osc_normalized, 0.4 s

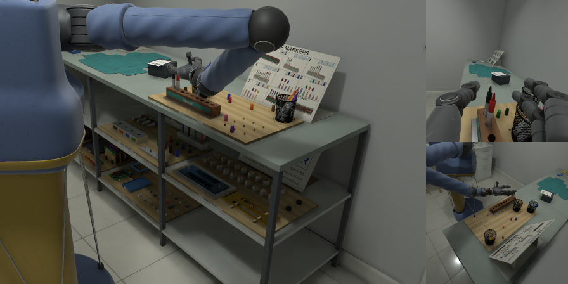R 507 -546 986, 96 28 -6, 28 -95 12, 78, tips 0 -47 186, 15 64 183, -15 42 186. Base. Camera -1261 -479 1462, 90 -11 -43, -10 -99 4

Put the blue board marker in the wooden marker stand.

[-0.033, -0.104, 0.227, -0.436, 0.064, 0.099, 0.07, 0.000, 0.010, -0.006, 0.000, -0.009, 0.000, 0.000, -0.043, -0.005, 0.000, 0.000, 0.000]
